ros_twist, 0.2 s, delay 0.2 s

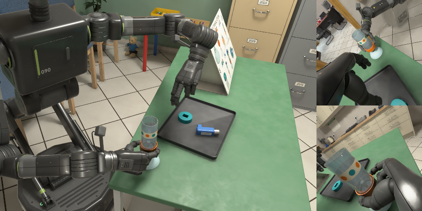R 542 67 76, -33 88 -34, 94 35 0, 35, tips 16 13 124, 16 79 126, 6 45 63, -10 42 56, -22 41 51. L 494 270 160, 0 -1 -100, -29 96 -1, 80, tips 15 1 125, 23 -94 125, 7 -95 125, -10 -40 66, -21 -39 60. Base. Camera 986 -378 729, -54 58 -61, 70 71 6

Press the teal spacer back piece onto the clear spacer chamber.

right_twist: {linear: {x: 0.000, y: 0.000, z: 0.000}, angular: {x: 0.00, y: 0.00, z: 0.00}}
right_gripper: {position: 0.020}
right_thumb: {thumb_x: 0.000, thumb_y: 0.000, thumb_z: 0.000}
right_index: {index_x: 0.000, index_y: 0.000, index_z: 0.000}
right_middle: {middle_x: 0.000, middle_y: 0.000, middle_z: 0.000}
right_ring: {ring_x: 0.000, ring_y: 0.000, ring_z: 0.000}
right_little: {little_x: 0.000, little_y: 0.000, little_z: 0.000}
left_twist: {linear: {x: -0.024, y: 0.109, z: -0.155}, angular: {x: 0.02, y: -0.01, z: 0.36}}
left_gripper: {position: 0.080}
left_thumb: {thumb_x: 0.000, thumb_y: 0.000, thumb_z: 0.000}
left_index: {index_x: 0.000, index_y: 0.000, index_z: 0.000}
left_middle: {middle_x: 0.000, middle_y: 0.000, middle_z: 0.000}
left_ring: {ring_x: 0.000, ring_y: 0.000, ring_z: 0.000}
left_little: {little_x: 0.000, little_y: 0.000, little_z: 0.000}
cmd_vel: {linear: {x: 0.000, y: 0.000}, angular: {z: 0.00}}
